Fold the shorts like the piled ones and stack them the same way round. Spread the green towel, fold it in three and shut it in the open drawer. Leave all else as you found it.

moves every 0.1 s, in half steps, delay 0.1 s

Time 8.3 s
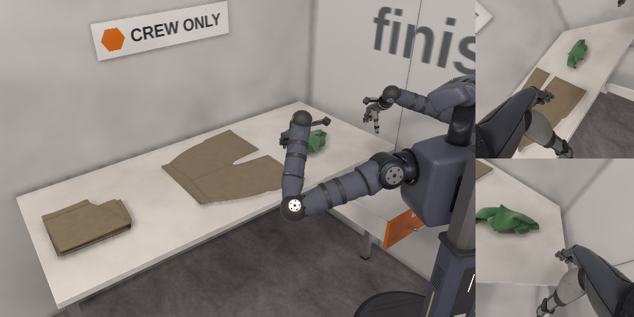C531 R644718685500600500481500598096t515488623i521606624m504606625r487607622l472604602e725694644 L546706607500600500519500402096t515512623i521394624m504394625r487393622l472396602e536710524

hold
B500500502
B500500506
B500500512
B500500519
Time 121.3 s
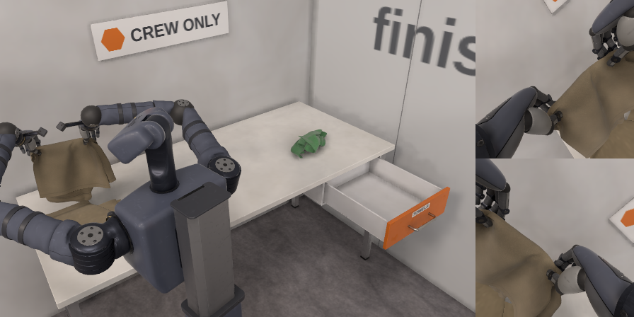C531 R345682602487597521450476583000t525550619i518565626m504558624r487554622l473555609e441652596 L303682583495597524518525405000t524450620i522435627m503445624r487447621l472446609e320660471

R476500533504488502500 L481500512504488502500
R478500531502488502500 L483500512504486502500
R477500529502486504500 L486500514502486500500
R479502529502486504500 L486500514502486502500
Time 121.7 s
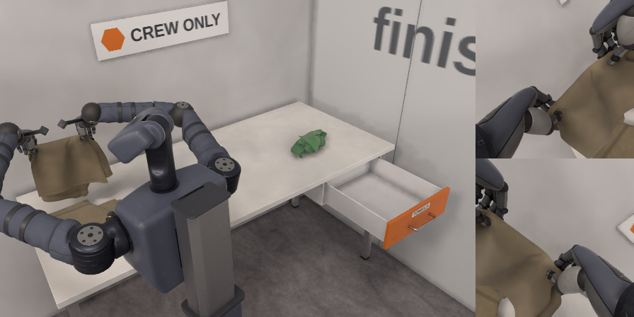C531 R339682610484596521443473578000t525550619i518565626m504558624r487554622l473555609e440654596 L299683586492596526527527408000t524450620i522435627m503445624r487447621l472446609e321660474

R483502526502488504500 L486500514504486502500
R483500524502488502500 L486500516504488502500i497533486
R483500524502488502500 L486502514502488502500
R485504522502488504500 L488502514504486500500
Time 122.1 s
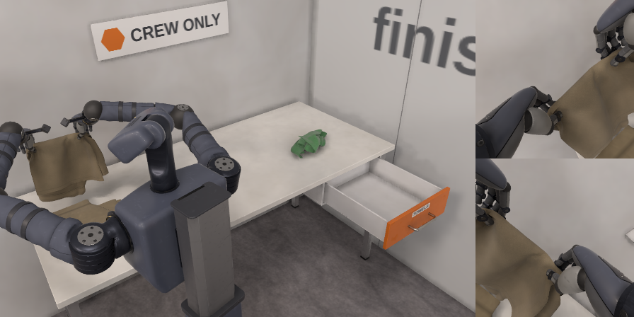C531 R335683616481596521436471571000t526550619i518565626m504558624r487554622l473555609e440657597 L296683590489596527536529411000t524450620i522435627m503445624r487447621l472446609e322660477

R487508522504490503500 L490506515504488502500
R489512522504492503500 L490512517504492502500
R490526515504496503500e502514504 L490526515504496502500
R493538511504500503500e500516504 L491540511504498503500
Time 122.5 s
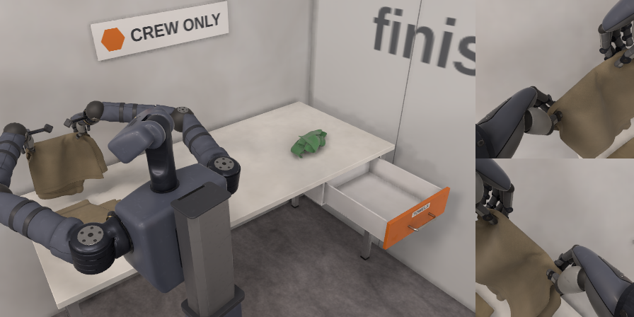C531 R332686621477595522432468565000t526550619i518565626m504557624r487554622l473555609e440660598 L293685594486595529542532415000t524450620i522435627m503445624r487447621l472446609e323660480

R500540500503500506500t496527482e509518509 L500542500504500503500e493514489
R509536489503500506500 L508534487506500501500e487508475
R517530476502500504500 L517528476506500501500
R522528467502500504500 L522528467504500502500
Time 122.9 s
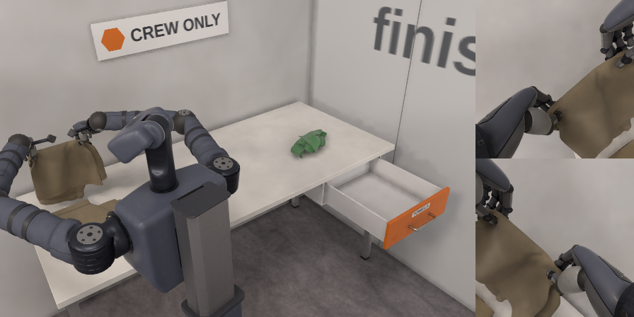C531 R332694620474593524433464565000t526550619i518565626m504557624r487554622l473555609e442664599 L293694593484593532542536416000t524450620i522435627m503445624r487447621l472446609e322663478

R522528467502500502500 L520528467502500502500
R521528471502500502500 L520526469502500502500
R521526471502500502500 L521526471504500502500
R522524469502500502500 L520526469
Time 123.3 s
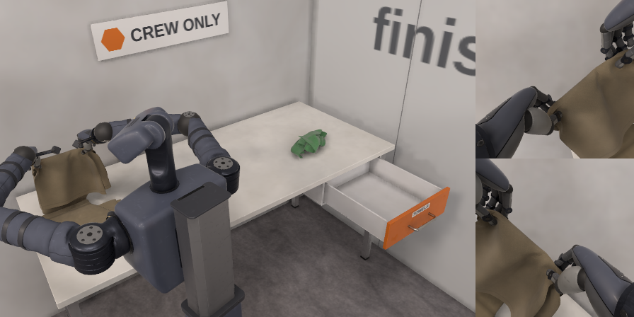C531 R336701614472592526433461564000t526550619i518565626m504557624r487554622l473555609e446667602 L298700586483592534541538417000t524450620i522435627m503445624r487447621l472446609e319666470

R522524469 L522524469502500500500
R520524469500500502500e511504505 L522522469
R522524469502500502500 L522524469502500500500
R522522469502500502500 L520524469502500502500
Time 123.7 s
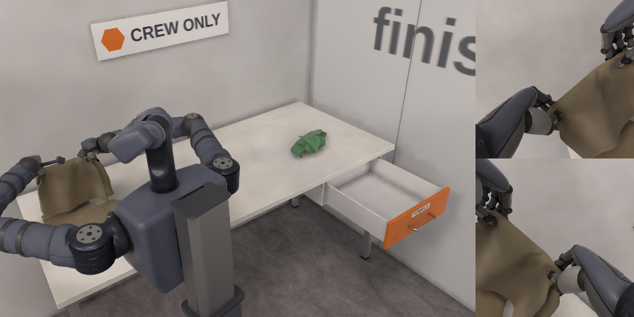C531 R341706607471591528434460563000t526550619i518565626m504557624r487554622l473555609e449669603 L302706580482592536541540418000t524450620i522435627m503445624r487447621l472446609e316670462

R520524469 L520524469502500502500e496508468
R520526469502500502500 L520526469502500500500e496510468
R521528471 L521526471502500500500
R519528472500500502500 L521528471502500502500
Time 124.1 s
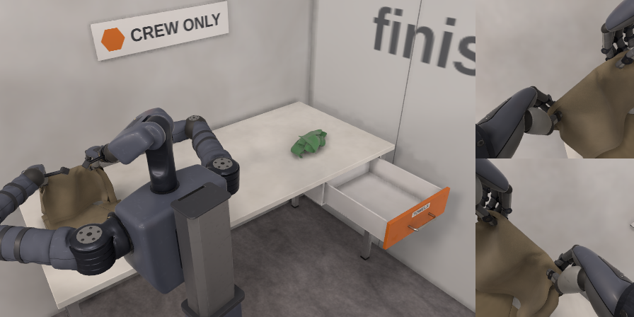C531 R345711601469591529434458563000t526550619i518565626m504557624r487554622l473555609e451672604 L306711574481591538540542419000t524450620i522435627m503445624r487447621l472446609e315673456

R519530474500500502500 L519530472502500502500
R519528475 L517526476
R512516484502500500500 L512516484502500500500
hold
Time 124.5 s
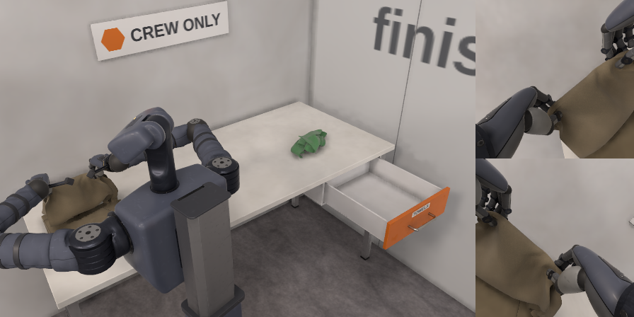C531 R349718595468590530435456562000t526550619i518565626m504557624r487554622l473555609e452676605 L311718568481590539540544419000t524450620i522435627m503445624r487447621l472446609e315678450

L500500500
hold
hold
hold
